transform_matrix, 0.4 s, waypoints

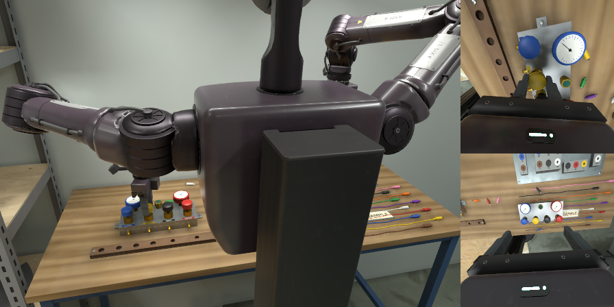R 405 -313 344, 0 0 -100, 0 -100 0, 110. L 431 280 81, 0 0 -100, 97 -25 0, 34. Base. Camera -455 194 673, 89 -19 -42, -20 -98 1
right matrix: 1.000 0.000 -0.002 0.405 0.000 -1.000 0.001 -0.313 -0.002 -0.001 -1.000 0.344; gripper: 0.110
left matrix: 0.252 0.968 0.002 0.431 0.968 -0.252 -0.003 0.280 -0.002 0.003 -1.000 0.081; gripper: 0.034
base: 0.000 0.000 0.000

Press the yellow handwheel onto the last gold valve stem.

right matrix: 1.000 0.000 -0.002 0.405 0.000 -1.000 0.002 -0.314 -0.002 -0.002 -1.000 0.344
left matrix: 0.253 0.968 0.001 0.431 0.968 -0.253 -0.004 0.281 -0.004 0.002 -1.000 0.080; gripper: 0.046
